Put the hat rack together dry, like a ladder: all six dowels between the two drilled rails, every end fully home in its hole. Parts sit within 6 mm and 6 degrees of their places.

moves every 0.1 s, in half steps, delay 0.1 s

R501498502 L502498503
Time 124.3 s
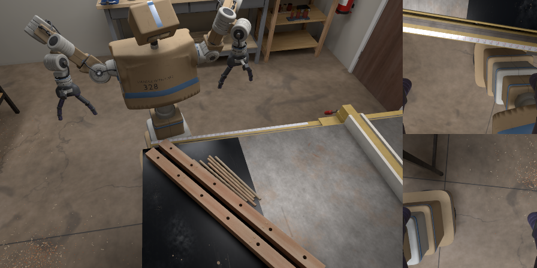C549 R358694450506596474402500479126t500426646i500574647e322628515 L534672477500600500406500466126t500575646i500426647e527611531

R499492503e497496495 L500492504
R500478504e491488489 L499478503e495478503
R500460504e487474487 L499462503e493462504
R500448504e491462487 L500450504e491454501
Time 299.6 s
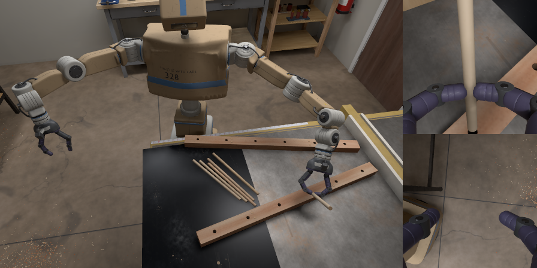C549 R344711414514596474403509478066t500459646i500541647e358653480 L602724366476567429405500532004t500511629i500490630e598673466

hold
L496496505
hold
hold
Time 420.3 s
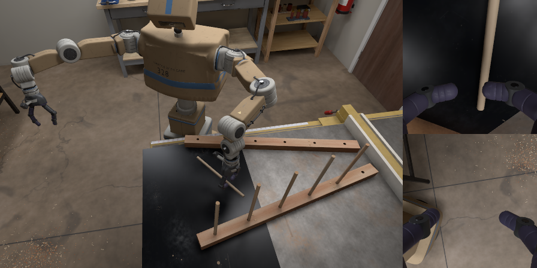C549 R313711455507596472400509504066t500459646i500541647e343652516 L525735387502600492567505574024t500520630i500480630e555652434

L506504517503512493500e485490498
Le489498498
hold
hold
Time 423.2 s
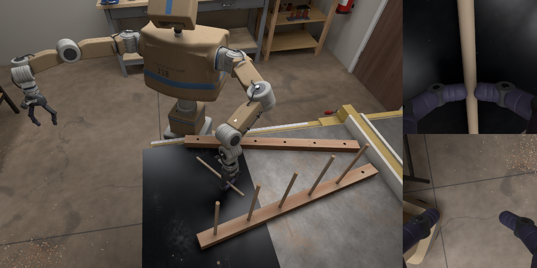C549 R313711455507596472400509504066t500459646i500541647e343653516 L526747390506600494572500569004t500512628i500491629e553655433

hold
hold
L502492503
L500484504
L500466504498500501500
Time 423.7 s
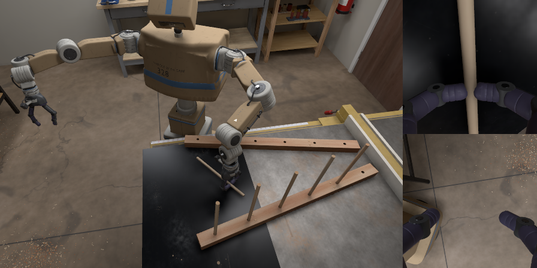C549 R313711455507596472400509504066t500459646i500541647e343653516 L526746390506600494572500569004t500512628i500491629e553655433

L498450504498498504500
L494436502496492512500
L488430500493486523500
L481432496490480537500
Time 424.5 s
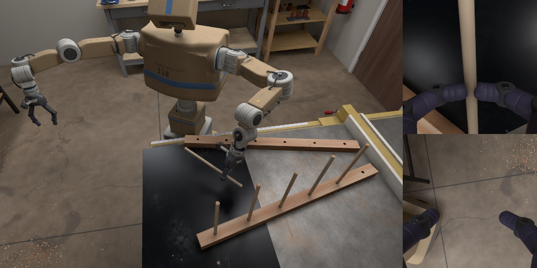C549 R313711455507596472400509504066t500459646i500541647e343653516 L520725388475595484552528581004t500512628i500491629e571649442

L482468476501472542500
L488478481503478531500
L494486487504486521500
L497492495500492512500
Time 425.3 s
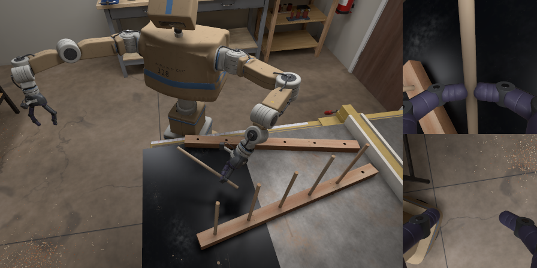C549 R313711455507596472400509504066t500459646i500541647e343653516 L514717381448582474518540590004t500512628i500491629e580655447

B493520525
L508500502 B488533543
B484544557
B482550565
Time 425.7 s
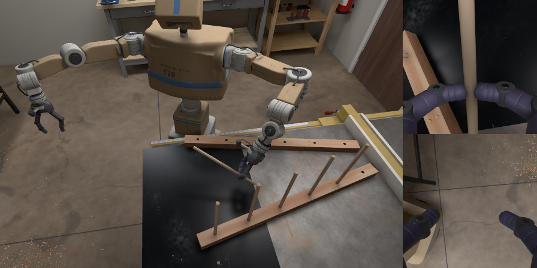C549 R330711441510596472401509495066t500459646i500541647e352652507 L538717386451582470510540591004t500512628i500491629e594655454

B483549564
B484545559
B488535546
B492524531
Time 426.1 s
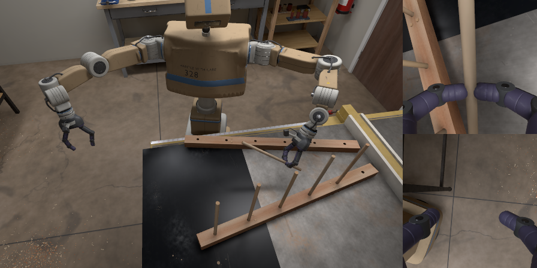C549 R371710418514596475403508477066t500459646i500541647e380652486 L585717400457582462494540592004t500512628i500491629e627655477

B497512515
B499512515
B500523529
B499538546
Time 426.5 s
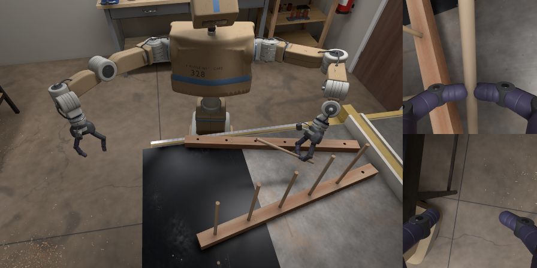C549 R384712411517596476405509471066t500459646i500541647e392653479 L598717406460582459489540591004t500512628i500491629e639655487

B499548557
B498554564
B498553564
B498547556
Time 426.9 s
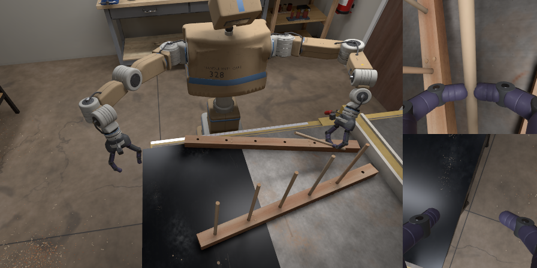C549 R423710394519596478410509458066t500459646i500541647e421652462 L636718420466582454475539588004t500512628i500491629e664655509

B499535543
B500519524
hold
hold
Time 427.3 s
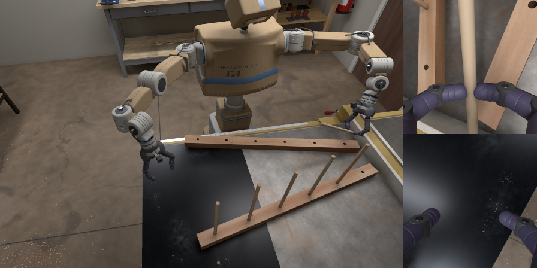C549 R457710385522596481416508447066t500459646i500541647e446653451 L665717438472582450464540584004t500512628i500491629e681655528

hold
hold
hold
hold
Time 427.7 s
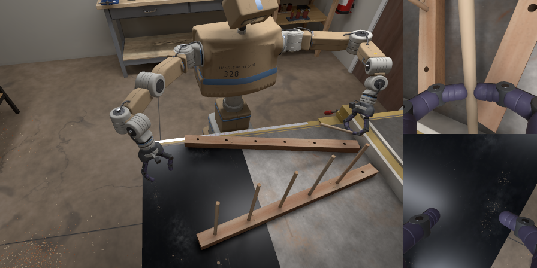C549 R456711384522596481416509447066t500459646i500541647e446653451 L664717437472582450464540585004t500512628i500491629e681655528

hold
hold
L500494500502498506500
L506492498501494513500
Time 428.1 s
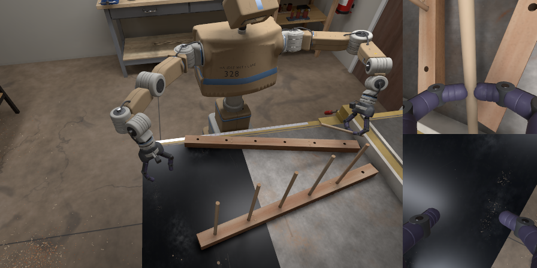C549 R456711384522596481416509447066t500459646i500541647e446653451 L664717437472582450464540585004t500512628i500491629e681655528

L510488494505488526500
L515486486507482536500
L517484475505476544500
L520484464504470547500
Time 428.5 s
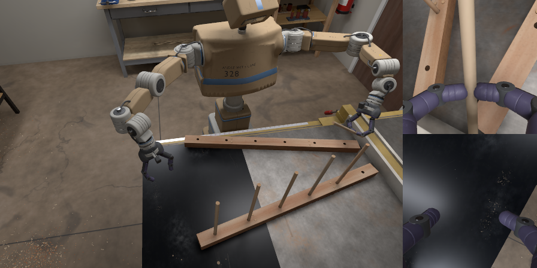C549 R456711384522596481416509447066t500459646i500541647e446653451 L666715435462578450451529582004t500512628i500491629e680656526

L520486449500464545500
L518490432496456543500
L514496415489450535500
L507500403487448528500
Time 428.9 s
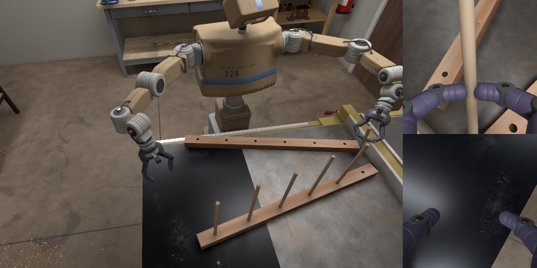C549 R456711384522596481416509447066t500459646i500541647e446653451 L670713422453562437423506563004t500512628i500491629e678661519

L495504396485446517500
L483506392488446510500t500483489i500527478
L469508403493452504500
L462508422500462500500e454532444
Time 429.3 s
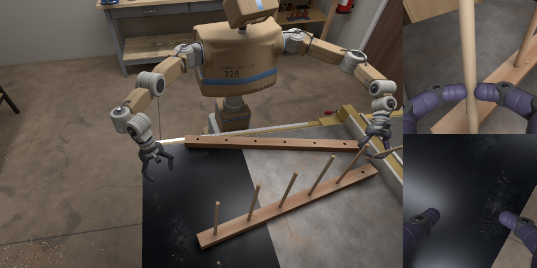C549 R456711384522596481416509447066t500459646i500541647e446653451 L669714399473552419405499531004t500511628i500491629e674671513

L463506450502474496500e460526449
L472504475505486497500e467516464
L485500491503494498500
hold
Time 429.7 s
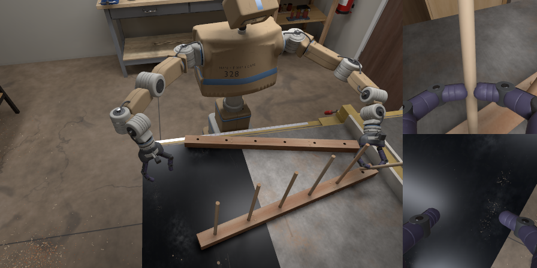C549 R456711384522596481416509447066t500459646i500541647e446652451 L664716389486554417401500516004t500511629i500491629e667676504

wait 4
L500496504
hold
hold
hold
L508500505
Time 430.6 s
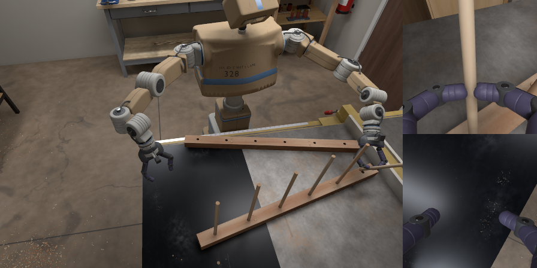C549 R456711384522596481416509447066t500459646i500541647e446652451 L663716389487554417401500515004t500511629i500491629e666676503

L516506506502500499500
L524510508e489506490
L524512508502498499500e488510489
L520516509502498499500e489510486
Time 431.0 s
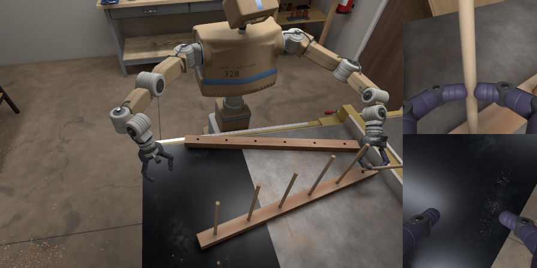C549 R456711384522596481416509447066t500459646i500541647e446653451 L666718389487555417401500515004t500511629i500491629e666676503

L510512508502500499500e488508489
L503512505
L501510502
L499508498
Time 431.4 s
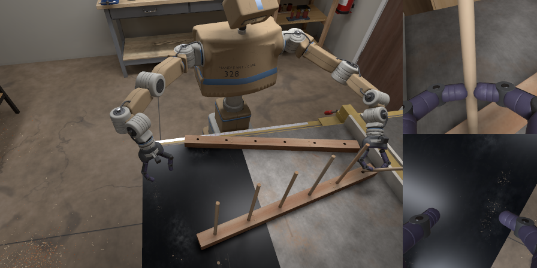C549 R456711384522596481416509447066t500459646i500541647e446653451 L669722390488556418401501515004t500511629i500491629e665679502

L497506499
L498504501
L499504506
L499502506
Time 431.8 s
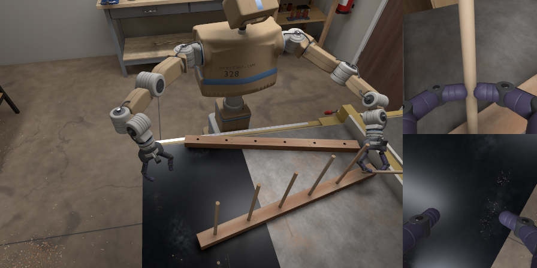C549 R456711384522596481416509447066t500459646i500541647e446653451 L669724389488556418401501515004t500511628i500491629e663679501

hold
hold
L499498506496500500500
L499494506489500502500
L501490509482500502500
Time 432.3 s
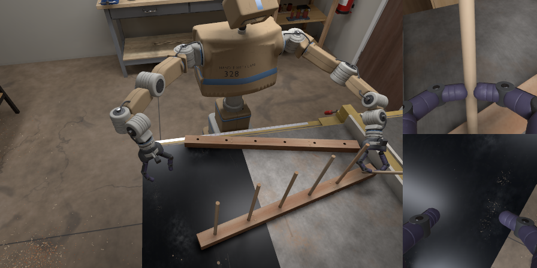C549 R456711384522596481416509447066t500459646i500541647e446653451 L669724389488555418401501515004t500511628i500491629e664680501

L501488513476500503500
L502488518467500504500
L502490522463500505500
L502492525461500506500
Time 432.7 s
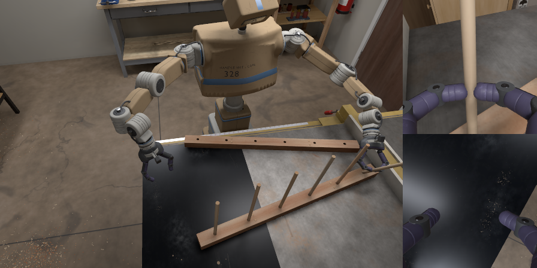C549 R456711384522596481416509447066t500459646i500541647e446652451 L670722390487544411401501514004t500511628i500491629e668688510

L502494525463500505500
L502496522466500505500
L500498519472502504500
L501500516476502503500
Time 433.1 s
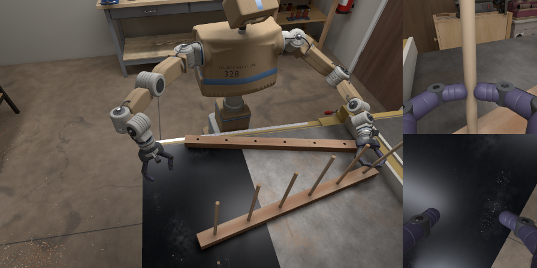C549 R456711384522596481416509447066t500459646i500541647e446653451 L670720395486516402401501514004t500511628i500491629e668698519

L501502513483500504500
L500502512489498502500
L498504508494500502500
hold
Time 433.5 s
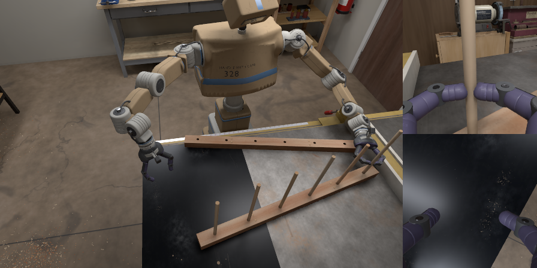C549 R456711384522596481416509447066t500459646i500541647e446653451 L671720398486502401401501514004t500511628i500491629e666703521

L499504503500500500500
hold
hold
L499504503506500498500
L500506504511500498500
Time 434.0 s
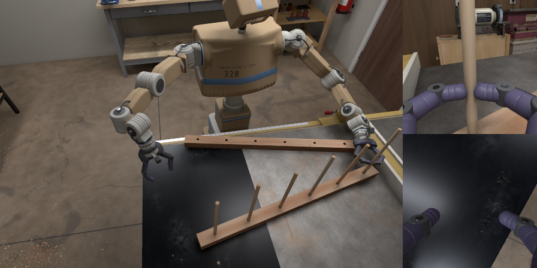C549 R456711384522596481416509447066t500459646i500541647e446653451 L671720398486501401401501514004t500511628i500491629e666703521

L500510504509500499500
L500516504507500500500
L499522503
L499528503
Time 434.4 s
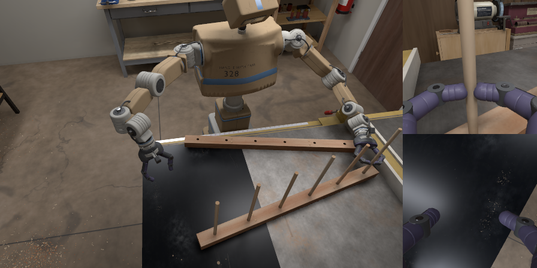C549 R456711384522596481416509447066t500459646i500541647e446653451 L671721398486506401401501514004t500511629i500491629e667702522

L499532506
L499534506
L499536506
L499538506
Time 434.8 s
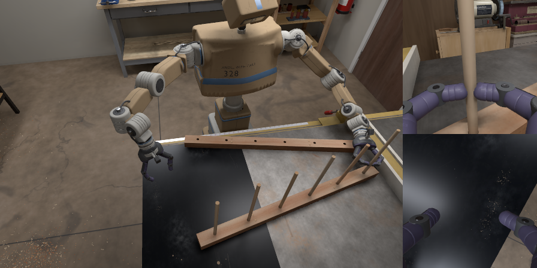C549 R456711384522596481416509447066t500459646i500541647e446653451 L671723398486506401401501514004t500511628i500491629e666703521

L499536506
L500534504
hold
hold
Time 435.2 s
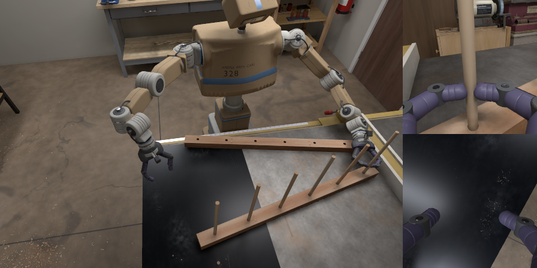C549 R456711385522596481416509447066t500459646i500541647e447653451 L671725398486505401401502514004t500511629i500491629e664704520

L499528506
hold
hold
L499520506
L499510506
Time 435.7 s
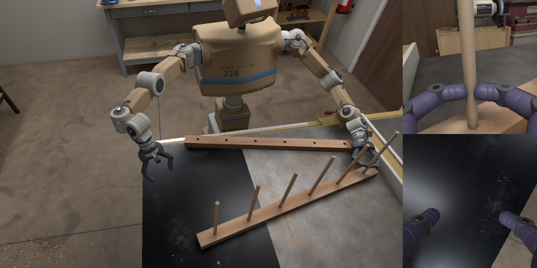C549 R456711384522596481416509447066t500459646i500541647e447653451 L671726398486505401401501514004t500511629i500491629e664704520

L499500506e508492502
L499492506
hold
L498492504
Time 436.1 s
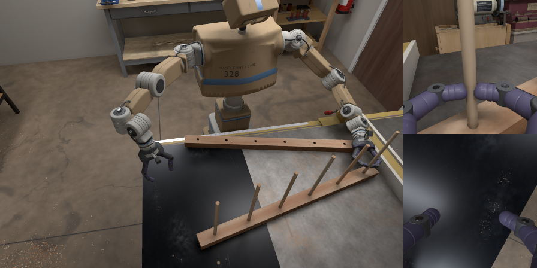C549 R456711384522596481416509447066t500459646i500541647e446653451 L671726398486507401401501514004t500511629i500491630e666703521

hold
hold
L499496503t500487491i500522485
L499500503t500495497i500508496
L499504503t500501500i500499500
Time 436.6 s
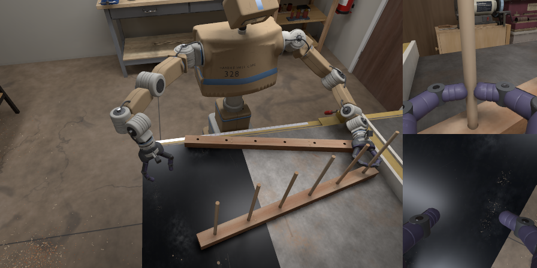C549 R456711384522596481416509447066t500459646i500541647e446652451 L671726399486507401401501514004t500512629i500491630e666703522

L499508503t500503500i500497500
L500508507t500505500i500495500
L501502513t500509501i500491500
L503492524t500506501i500491500
